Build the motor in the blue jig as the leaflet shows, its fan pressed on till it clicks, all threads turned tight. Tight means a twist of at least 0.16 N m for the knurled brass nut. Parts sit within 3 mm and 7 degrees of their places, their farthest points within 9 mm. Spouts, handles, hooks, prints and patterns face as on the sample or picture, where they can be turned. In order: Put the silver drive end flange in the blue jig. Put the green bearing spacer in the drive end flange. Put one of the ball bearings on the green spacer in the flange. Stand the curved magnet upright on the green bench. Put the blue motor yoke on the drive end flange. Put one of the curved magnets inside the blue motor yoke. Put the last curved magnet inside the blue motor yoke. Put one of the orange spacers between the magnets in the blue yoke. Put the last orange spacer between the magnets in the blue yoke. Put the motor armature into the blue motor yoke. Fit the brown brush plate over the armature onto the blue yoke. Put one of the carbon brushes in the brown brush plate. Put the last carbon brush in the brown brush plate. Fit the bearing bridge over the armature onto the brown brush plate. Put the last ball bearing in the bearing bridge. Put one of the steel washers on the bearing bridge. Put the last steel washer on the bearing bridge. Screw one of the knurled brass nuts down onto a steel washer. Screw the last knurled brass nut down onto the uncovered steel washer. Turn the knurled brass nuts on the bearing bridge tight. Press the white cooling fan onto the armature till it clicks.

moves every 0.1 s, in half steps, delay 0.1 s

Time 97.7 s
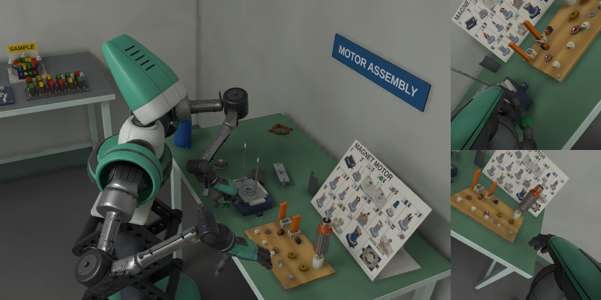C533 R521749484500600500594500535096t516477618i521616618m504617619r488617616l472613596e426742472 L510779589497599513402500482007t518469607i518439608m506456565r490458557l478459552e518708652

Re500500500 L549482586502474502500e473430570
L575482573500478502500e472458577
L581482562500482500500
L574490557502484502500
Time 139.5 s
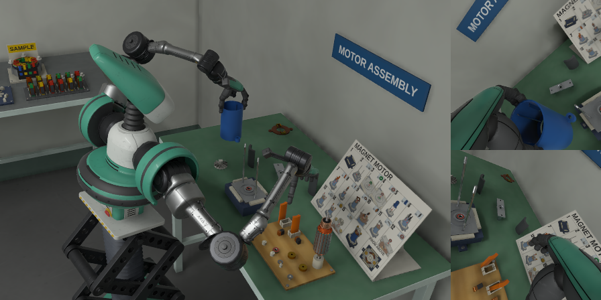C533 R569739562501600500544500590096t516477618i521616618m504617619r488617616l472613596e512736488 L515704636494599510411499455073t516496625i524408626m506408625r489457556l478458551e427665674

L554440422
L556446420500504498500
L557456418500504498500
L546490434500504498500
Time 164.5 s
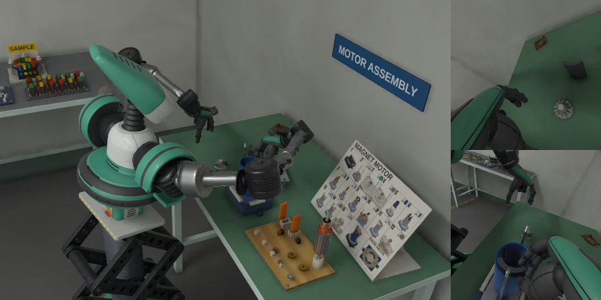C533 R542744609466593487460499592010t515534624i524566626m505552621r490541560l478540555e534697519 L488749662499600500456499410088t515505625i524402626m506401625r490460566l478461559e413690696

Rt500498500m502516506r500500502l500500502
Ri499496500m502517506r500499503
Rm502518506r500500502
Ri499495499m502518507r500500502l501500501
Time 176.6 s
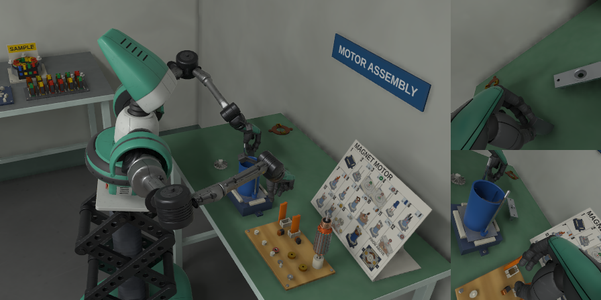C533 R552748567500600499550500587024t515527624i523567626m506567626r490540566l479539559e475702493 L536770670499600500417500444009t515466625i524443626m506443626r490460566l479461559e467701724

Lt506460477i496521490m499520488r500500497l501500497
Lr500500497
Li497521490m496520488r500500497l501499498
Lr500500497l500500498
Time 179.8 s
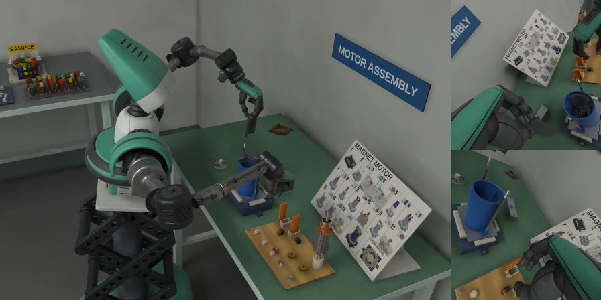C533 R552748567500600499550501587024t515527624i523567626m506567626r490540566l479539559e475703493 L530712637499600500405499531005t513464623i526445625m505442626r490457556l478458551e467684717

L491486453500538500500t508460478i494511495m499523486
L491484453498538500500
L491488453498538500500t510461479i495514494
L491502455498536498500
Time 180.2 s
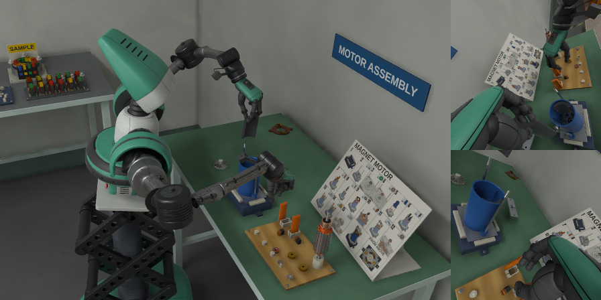C533 R552748567500600499550501587024t515527624i523567626m506567626r490540566l479539559e475702493 L528709626498600500418499557005t510463623i525446625m507442626r490457556l478458551e471685713

L492522459498532498500
L495548474500520500500t510461478i496516492m498523485
L498568490e504522509
L500560500
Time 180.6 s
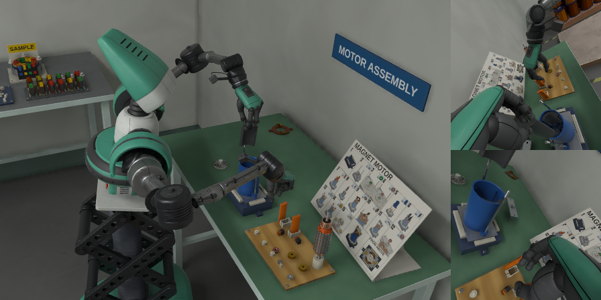C533 R552748567500600499550500587024t515527624i523567626m506567626r490540566l479539559e475702493 L527714618499600500432499574005t510463623i525445625m507442626r490457556l478458551e476689710

L498538502t511461478
L498516500
hold
Lt512460478
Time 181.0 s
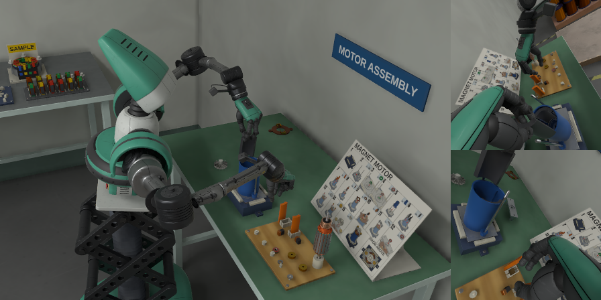C533 R552748567500600499550501587024t515527624i523567626m506567626r490540566l479539559e475703493 L527724618499600500432499574005t511464623i526445625m506442626r490457556l478458551e476692712

hold
hold
L500496500498496498500
L500496500495488497500t511460477i494518491m499522486
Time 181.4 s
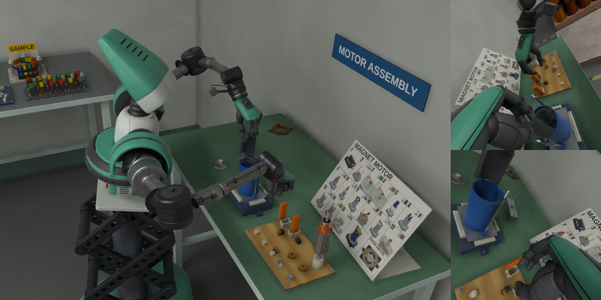C533 R552748567500600499550500587024t515527624i523567626m506567626r490540566l479539559e475703493 L527724618499600500432499574005t513464624i526444625m505443625r490457556l478458551e476692712

L498498498495480493500
L497498496494476491500
L498498498495478493500i491515493m498523485
L500496498495484495500
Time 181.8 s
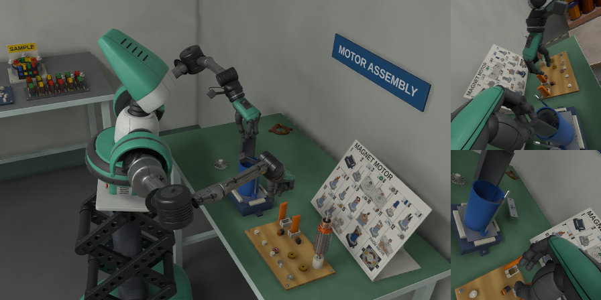C533 R552748567500600499550501587024t515527624i523567626m506567626r490540566l479539559e475703493 L527724617503600496424505564005t513464624i529446624m507443625r490457556l478458551e475691713

L500498500497492496500t512459477i493517492
Lt511460477i496521490m499520487
hold
hold
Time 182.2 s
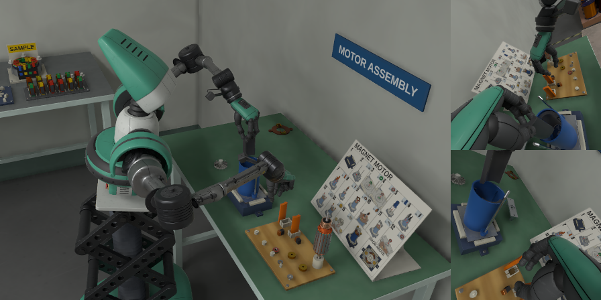C533 R552748567500600499550501587024t515527624i523567626m506567626r490540566l479539559e475703493 L527724617506600494419508558005t516464624i524443625m506444624r490457556l478458551e474690714

hold
L498498500500508502500t506461478i497523489m498519488
L500500500500516502500
L502504502500524502500
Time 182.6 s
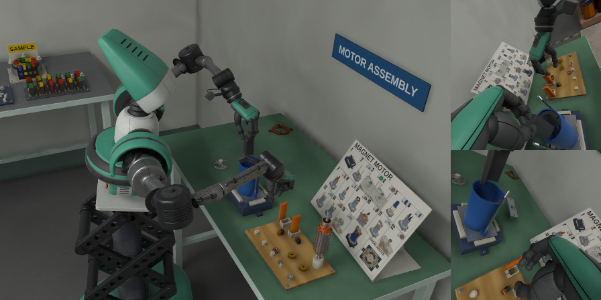C533 R552748567500600499550500587024t515527624i523567626m506567626r490540566l479539559e475703493 L527724617505600494420508560004t519463624i522443625m507445624r490457556l478458551e474690714

L500504502501532504500t504461478i496521490
L500506502499534506500
L502506502499530504500
L500512500498518502500t502462478i499523489m498518489e504514501
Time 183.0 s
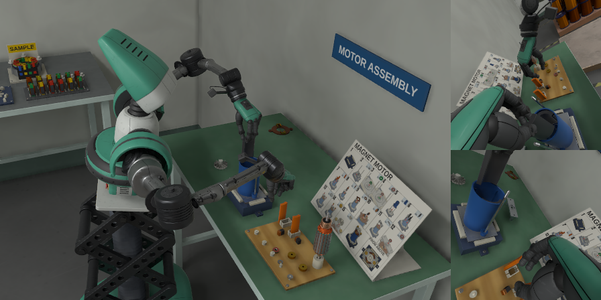C533 R552748567500600499550501587024t515527624i523567626m506567626r490540566l479539559e475703493 L527725618501600494435505576004t519463624i521442625m506445624r490457556l478458551e475695714

L498518500500508502500e499506504
L498524502
L500530502
L503534504t500462479m498517490
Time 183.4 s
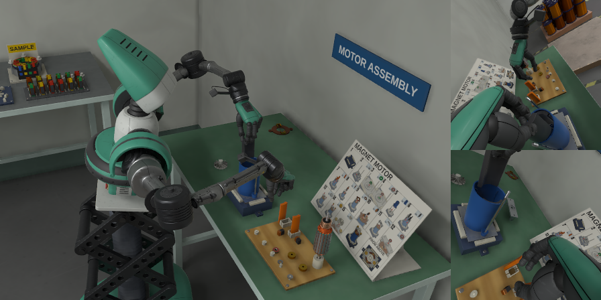C533 R551748566500600499550500587024t515527624i523567626m506567626r490540566l479539559e475703492 L526727617500600493442506581003t520462623i521442625m507446623r490457556l478458551e476697715

L505530505
Lt499461478m498516491
hold
L498498500
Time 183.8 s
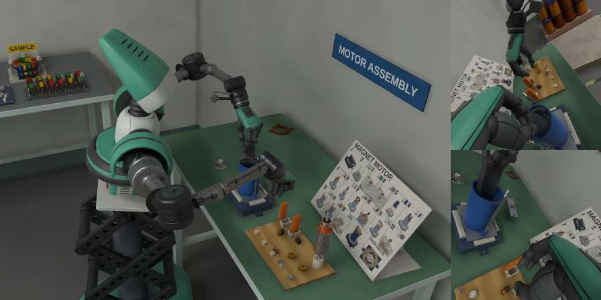C533 R552749567500600499550501587024t515527624i523567626m506567626r490540566l479539559e475703493 L527732618499600493442505581004t519463624i521443625m506446624r490457556l478458551e476699715

hold
L498500502t498462478
L498508500
L498520498
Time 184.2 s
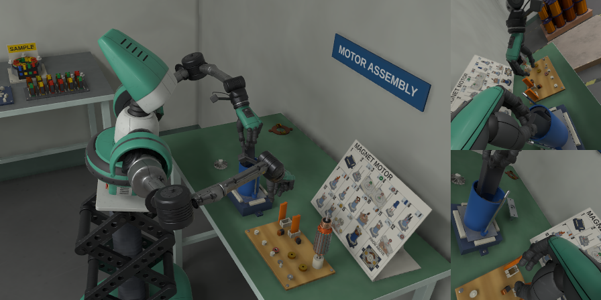C533 R552748567500600499550500587024t515527624i523567626m506567626r490540566l479539559e475703492 L527732617499600493441505581004t519463624i521443625m507446624r490457556l478458551e476699715

L498538498t497461478
L498548500
L498544502
L496532503t496462478
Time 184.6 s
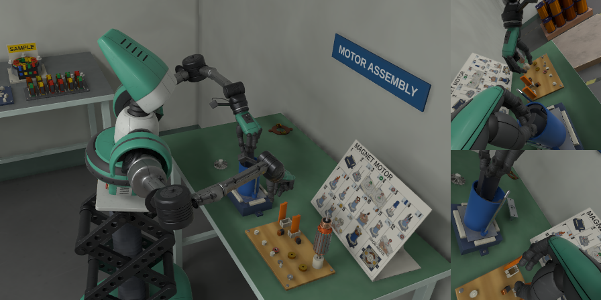C533 R552748566500600499550500587024t515527624i523567626m506567626r490540566l479539559e475703493 L527739617499600493441505581003t519463624i520443625m507446624r490457556l478458551e476702716

L496520503
L494514503
Lt495462478
L496504503
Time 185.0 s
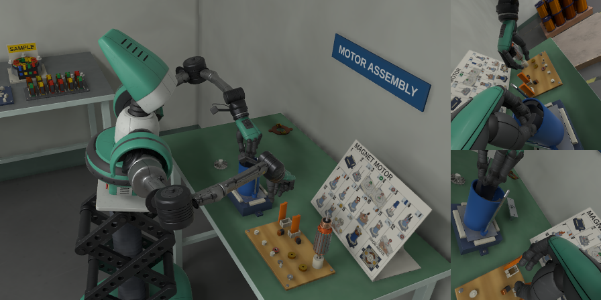C533 R552748566500600499550500587024t515527624i523567626m506567626r490540566l479539559e475703492 L527744617499600493441505581004t518463624i520443625m507446624r490457556l478458551e477704716

hold
hold
L496504501t496471486i499519492m498513493
Lt497489496i500506498m499505498
Lt500501500i501500500m501500500
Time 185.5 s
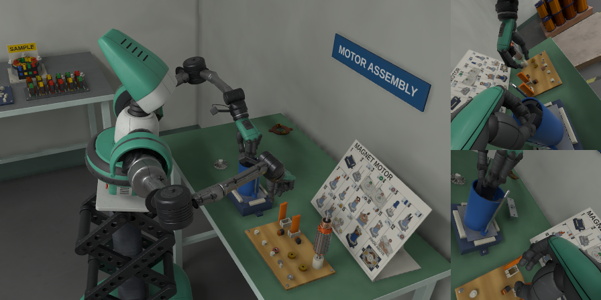C533 R552748566500600499550500587024t515527624i523567626m506567626r490540566l479539559e475703492 L527744617499600493441505581004t517463624i518443625m507445624r490457556l478458551e477704716

L496502503t501502500i501499500m501499500
Lt500502500i500499500m500499499
Lt499503500i500499499m500499499
Lt499507500i500497499m500497499r500501501l500501501
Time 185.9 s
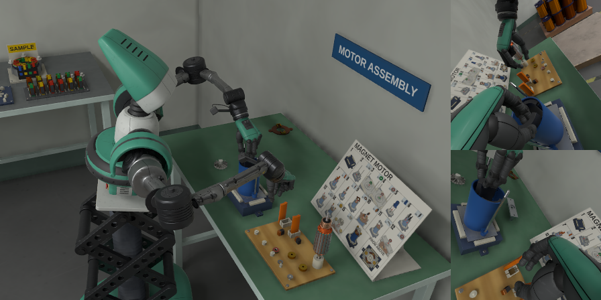C533 R552748567500600499550501587024t515527624i523567626m506567626r490540566l479539559e475703493 L527744617499600493441505581008t518463623i520439626m507441625r490457556l478458551e476704716

Lt497508501i501497499m500496500r500501502l501502505
Lt497508501i502497499m499497500r500502506l500501503
Lt498502501i504498500r500501504l501502505
Lt499499500r500503504l500500503
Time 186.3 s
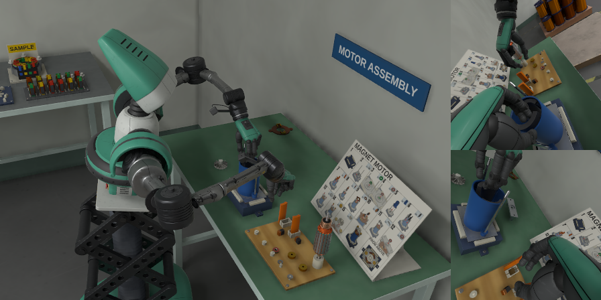C533 R552748567500600499550501587024t515527624i523567626m506567626r490540566l479539559e475703493 L527745617499600494441504581021t516471624i522434625m507437625r490459560l478459554e476704716

Lt500498500i502501500r500502503l500500502
Li500503500r500501503l500500502
hold
hold
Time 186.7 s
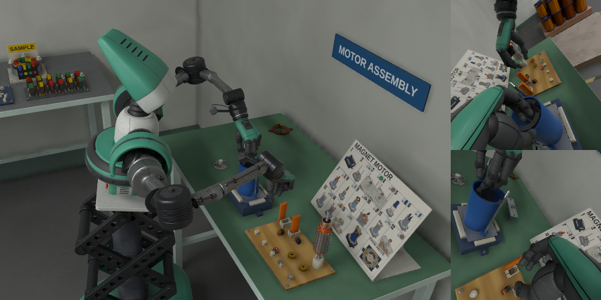C533 R552748567500600499550500587024t515527624i523567626m506567626r490540566l479539559e475703493 L527745617499600493442505581018t515470624i524436625m506437625r490461564l478460558e476704716

L497498505502494500500r500499501l501500501
L491496508506490499500r500499501
L486498513508486498500r500499501l501501501e490476502
L485502515510482498500
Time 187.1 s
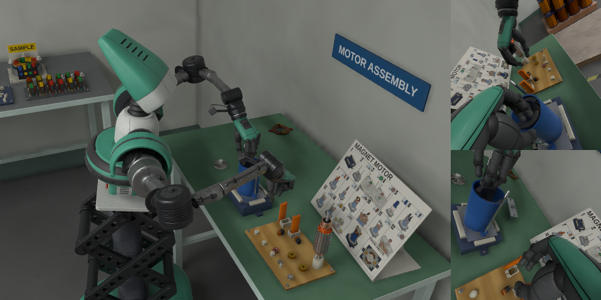C533 R552748567500600499550501587024t515527624i523567626m506567626r490540566l479539559e475703493 L526744619499600496438503578018t515469624i524437625m506437625r490460565l479460559e476703717

L488510511
L495514505502496500500
L500514500
L500512500
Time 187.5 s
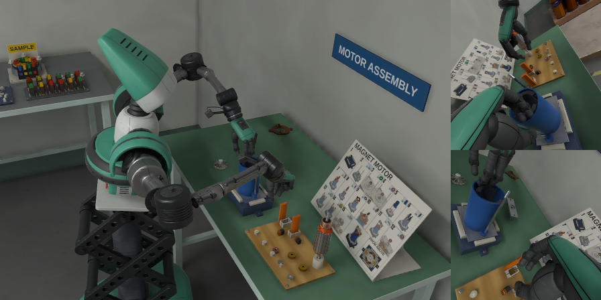C533 R552748567500600499550501587024t515527624i523567626m506567626r490540566l479539559e475702493 L524746621500600499432501573018t515469624i524437625m506436625r490460566l479461560e474700717

L498508500m500501500
Lm500500501r500500501
Li500500501
hold
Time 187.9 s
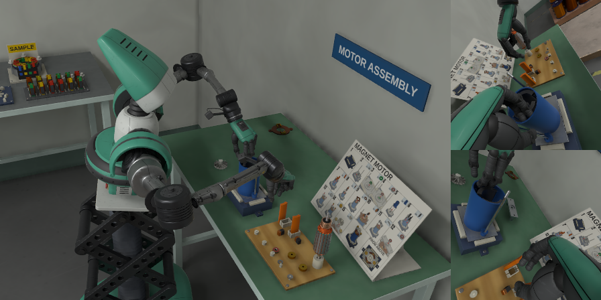C533 R552748567500600499550500587024t515527624i523567626m506567626r490540566l479539559e475702493 L524747621501600499432501574018t515469624i524437625m506437625r490460566l479461560e474701718

L498502500t500504500i500497500m500496501
L498494500i500496500m500495501
L500484500i500496500
L500476498m500496501
L498476498m500499500r500500499
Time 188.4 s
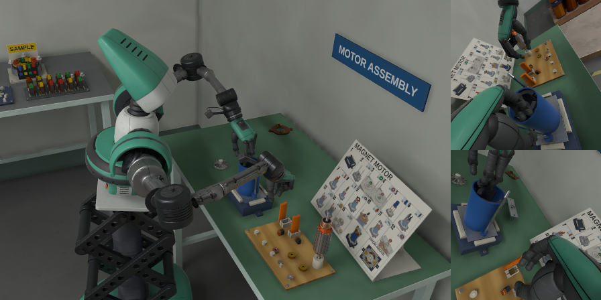C533 R552748567500600499550501587024t515527624i523567626m506567626r490540566l479539559e475702493 L524746621500600499432501574025t515473624i524433626m506433626r490460567l479461560e474700717

L498484500i500501500m500501500
hold
Lm500501499
hold
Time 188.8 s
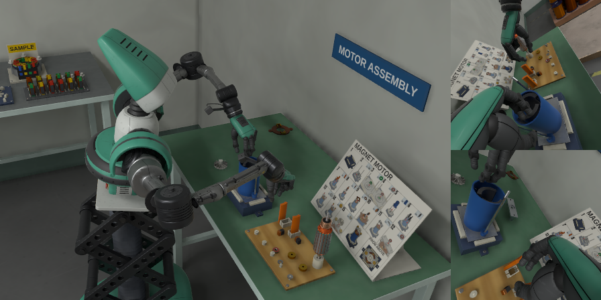C533 R552748567500600499550500587024t515527624i523567626m506567626r490540566l479539559e475702493 L524742621500600500432501574025t515473624i524434626m506433625r490460566l479461560e474699717

hold
L500506502500500502500
L498512502
L498516502
L500518500
L500520500
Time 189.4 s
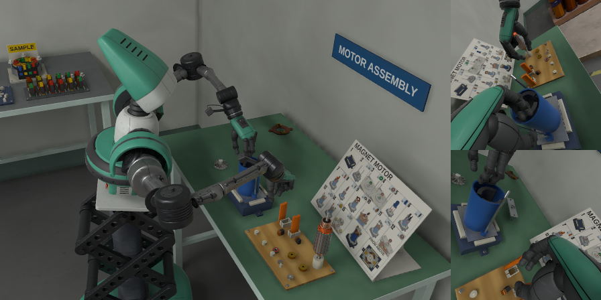C533 R552748567500600499550500587024t515527624i523567626m506567626r490540566l479539559e475702493 L524745621499600500432500574025t515473624i524434626m506433625r490460566l479461560e474700718

L498518500
L498516500
L500518500i500499500
Lm500498502
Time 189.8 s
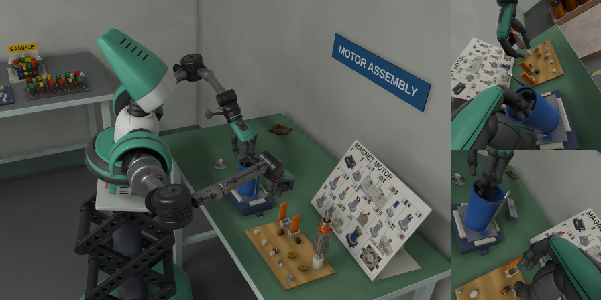C533 R551748567500600499550500587024t515527624i523567626m506567626r490540566l479539559e475702493 L524747621500600499432501574024t515473624i524435625m506435624r490460566l479461560e474701718

L500514502i500498500
L500514502503500504500i500497500
Lm500496503r500500501
L500512502t500503500i500493500m500492503
L500500502i500492501m500491503
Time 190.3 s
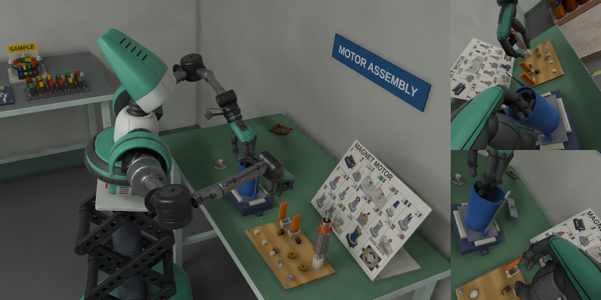C533 R551748567500600499550500587024t515527624i523567626m506567626r490540566l479539559e475702493 L524748621501600499432501574024t515473624i523434625m506436624r490460566l479461560e474702718

L500488500m500490503
L502476500i501495501m500492502
L500470498i501499500m500494501
L498478498i500502500m500501499
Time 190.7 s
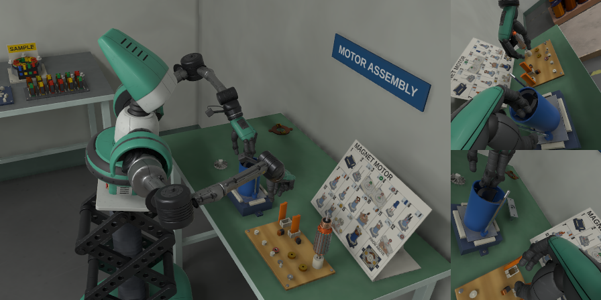C533 R552748567500600499550501587024t515527624i523567626m506567626r490540566l479539559e475702493 L524744621499600500432500574035t515476624i524427626m506426627r490460567l479461560e474701718

Li500503500m500504499
Lm500505499
Lm500503499
hold
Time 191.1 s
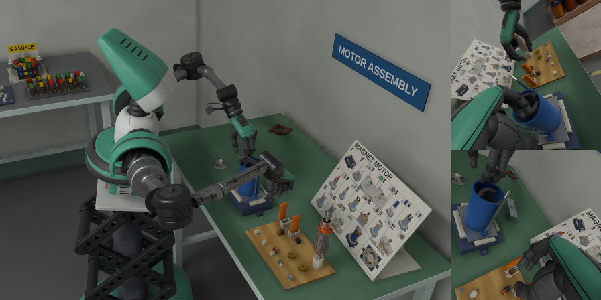C533 R552748567500600499550500587024t515527624i523567626m506567626r490540566l479539559e475702492 L524743621499600500432499574032t515476624i524429626m506429626r490460567l479461560e474700717

Li500501500
L500494500
L500484500
L500478500
L500476500e496486499
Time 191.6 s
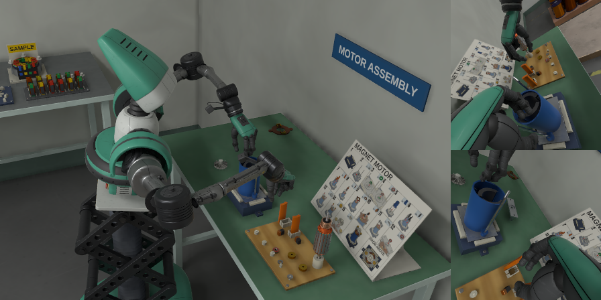C533 R552748567500600499550500587024t515527624i523567626m506567626r490540566l479539559e475702493 L524741621499600500432499574031t515476624i524430626m506430625r490460567l479461560e474699717

L498482500
L498490500
L500496500
hold
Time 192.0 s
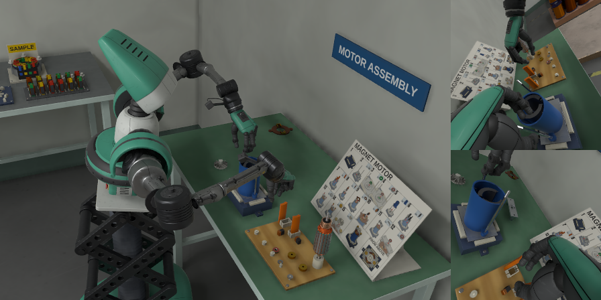C533 R552748567500600499550501587024t515527624i523567626m506567626r490540566l479539559e475703492 L524738621499600500432499574031t515476624i524430626m506430625r490460567l479461560e474697717

hold
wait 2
Lt500504501i499494501m500504498
Lt500514502i497483502m499517486
Lt500526501i496472500m499523470
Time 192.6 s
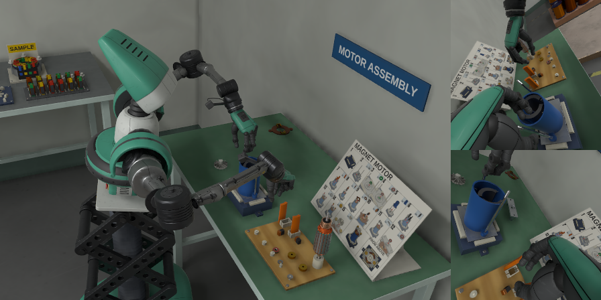C533 R552748567500600499550500587024t515527624i523567626m506567626r490540566l479539559e475703492 L524738621499600500432499574034t515479625i523426626m506433623r490460567l479461560e474697717

Lt500530498i495472497m500518461
Lt500522497i494482496m500509467
Lm501503484
Lm501502493
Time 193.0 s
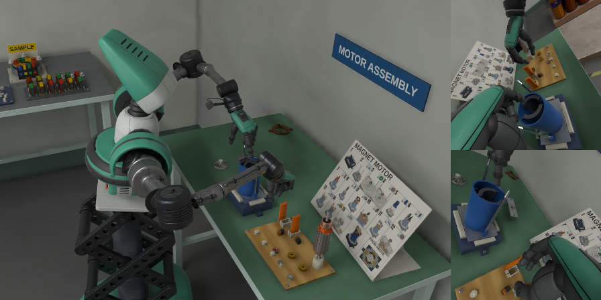C533 R552748567500600499550500587024t515527624i523567626m506567626r490540566l479539559e475703492 L524738621499600500432499574070t515510624i517395624m506456580r490460567l479461560e474697717

Lm501500496
hold
Lt500491502i499511502
Lt500485502i499516502
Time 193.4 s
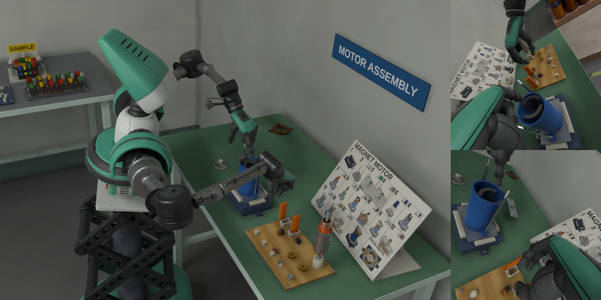C533 R552748567500600499550500587024t515527624i523567626m506567626r490540566l479539559e475703492 L524738621499600500432499574072t515512623i515395624m507456575r490460567l479461560e474697717

Lt500485501i500515501
Lt500490500i500511500
Lt500491500i500511500
Lt500490500i500511500
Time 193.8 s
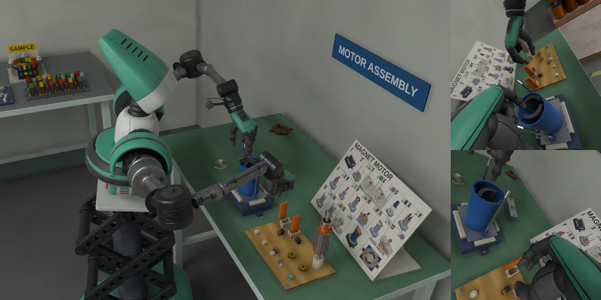C533 R552748567500600499550500587024t515527624i523567626m506567626r490540566l479539559e475703492 L524738621499600500432499574045t515495625i515414626m507456575r490460567l479461560e474697717

Lt500490500i500511500
Lt500491500i500512500
Lt500491500i500513500
Lt500491500i500509500
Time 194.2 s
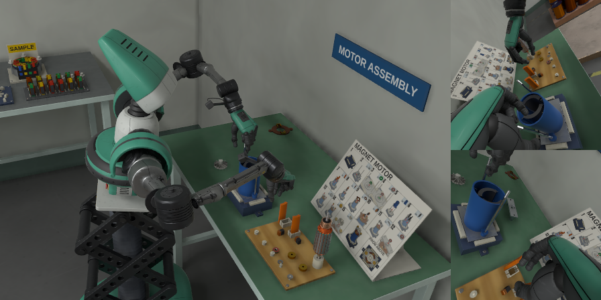C533 R552748567500600499550500587024t515527624i523567626m506567626r490540566l479539559e475703492 L524738621499600500432499574025t515483625i515429626m507456575r490460567l479461560e474697717

Lt500489500i500507500
Lt500497499i501505499r500500499
Lt501484495i503518494m500500498r500500498l500499498
Lt500495500i500501500m499500500r500500499l500499500
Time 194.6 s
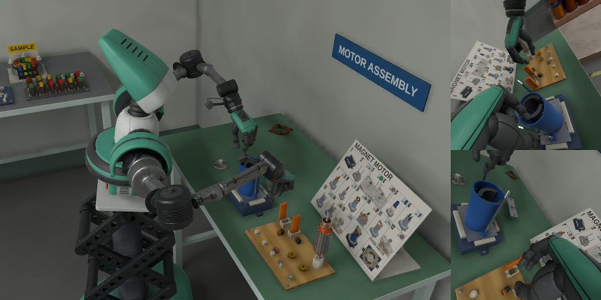C533 R552748567500600499550500587024t515527624i523567626m506567626r490540566l479539559e475703492 L524738621499600500432499574011t515473624i516439625m507456574r490460566l479461560e474697717

Lt501491498i501506498m500500499l500500499
Lt502482493i503515493m500500497r500499498l500500498
Lt500502501i499494502m500500501r500500501l500501501
hold
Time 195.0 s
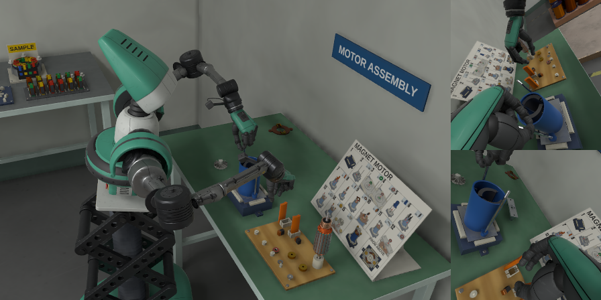C533 R552748567500600499550500587024t515527624i523567626m506567626r490540566l479539559e475703492 L524738621499600500432499574000t516460621i519450622m506456572r490460564l479461558e474697717

Lt499507503i498489503l500500502
Li499496500
hold
L502500498502500502500
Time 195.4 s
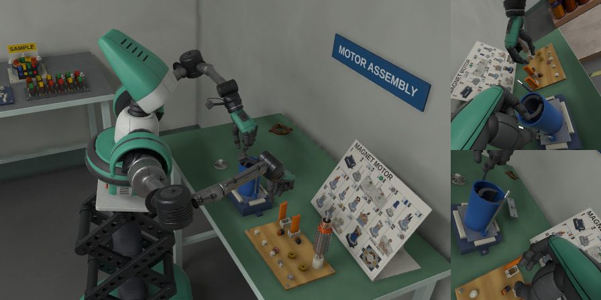C533 R552748567500600499550500587024t515527624i523567626m506567626r490540566l479539559e475703492 L524738621499600500432499574006t515468625i516439625m506456575r490460566l478461560e474697717

L507504493507500505500
L513508485514500511500
L520510478521502516500
L523514473526502517500
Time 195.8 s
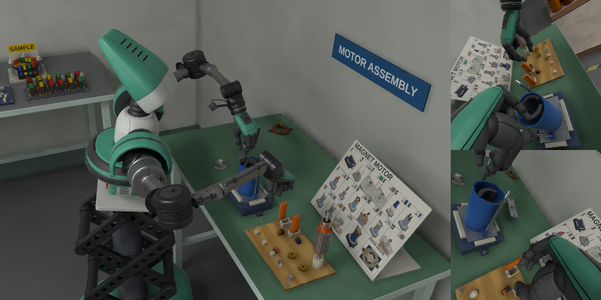C533 R552748567500600499550501587024t515527624i523567626m506567626r490540566l479539559e475703492 L525739619493599508433490573006t515468625i516439625m506456575r490460566l478461560e477696713

L523516473526502519500
L518516478521502516500
L510518488514500508500
L503522495507500503500
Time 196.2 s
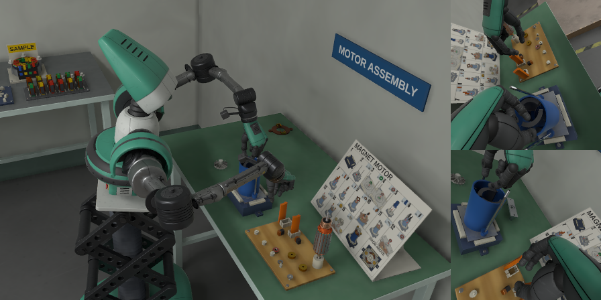C533 R552748566500600499550501587024t515527624i523567626m506567626r490540566l479539559e475703493 L529742615481595525437469571006t515468625i516439625m506456575r490460566l478461560e486693698

L500520500
L500514500
hold
L500502500
